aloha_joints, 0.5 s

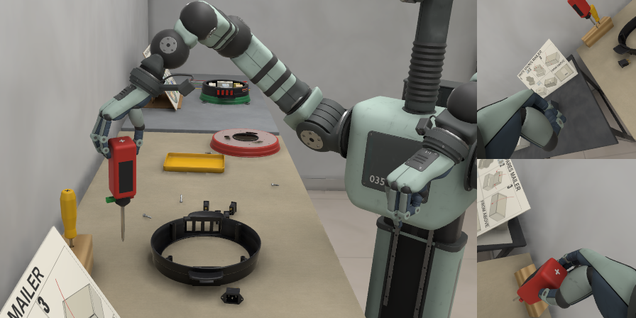R joints 148 39 48 82 74 -10 -33, 561 -347 307, 1 0 -100, 93 -38 1, 37, tips 13 15 105, 17 64 105, 3 64 105, -10 55 101. L joints 154 42 66 128 60 -16 -24, 413 119 273, 0 1 -100, -91 42 0, 0, tips 18 -38 67, 14 -40 105, 5 -37 62, -9 -34 56. Torso joints 679. Base. Camera 1133 363 611, -75 -58 -33, -62 78 5
[2.683, 0.741, 1.155, 2.229, 1.043, -0.276, -0.415, 0.00, 0.018, -0.038, 0.067, 0.014, -0.040, 0.105, 0.005, -0.037, 0.062, -0.009, -0.034, 0.056, 2.581, 0.685, 0.842, 1.436, 1.287, -0.181, -0.576, 0.45, 0.013, 0.015, 0.105, 0.017, 0.064, 0.105, 0.003, 0.064, 0.105, -0.010, 0.055, 0.101, 0.679, 0.000, 0.000, 0.000]

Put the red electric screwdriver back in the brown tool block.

[2.682, 0.742, 1.154, 2.230, 1.042, -0.274, -0.415, 0.00, 0.018, -0.038, 0.068, 0.014, -0.040, 0.105, 0.005, -0.037, 0.062, -0.009, -0.034, 0.056, 2.569, 0.650, 0.777, 1.362, 1.238, -0.193, -0.521, 0.27, 0.014, 0.039, 0.098, 0.017, 0.050, 0.102, 0.003, 0.055, 0.103, -0.010, 0.054, 0.101, 0.679, 0.000, 0.000, 0.001]
